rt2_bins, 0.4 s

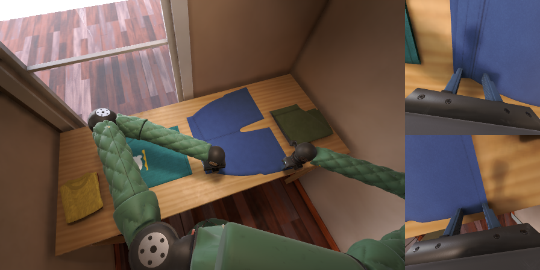R 536 -293 18, 0 0 -100, 39 -92 0, 45. L 455 115 18, 0 0 -100, 30 -95 0, 45. Base. Camera 138 126 1001, 47 7 -88, 15 -99 0

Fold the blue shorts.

0 128 128 126 128 128 128 151 128 128 126 128 128 128 151 128 128 128
